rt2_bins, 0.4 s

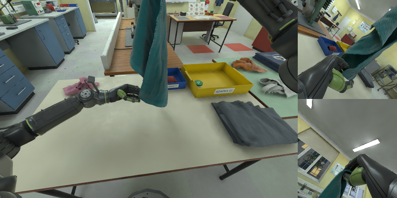R 548 41 601, -10 97 -20, -2 20 98, 0, tips 17 42 123, 22 56 126, 4 54 123, -13 50 122, -28 52 109. L 482 107 169, -21 -96 -16, -98 22 0, 31, tips 15 -24 124, 21 -70 125, 4 -71 125, -12 -72 122, -28 -74 109. Base. Head 8 44. Camera 104 13 529, 71 10 -70, 14 -99 0

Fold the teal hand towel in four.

0 128 128 128 128 128 128 255 128 128 128 128 128 128 128 128 128 128 128 128 128 128 128 125 118 127 128 128 128 164 128 128 128 128 128 128 128 128 128 128 128 128 128 128 128 128 128 128 128 128
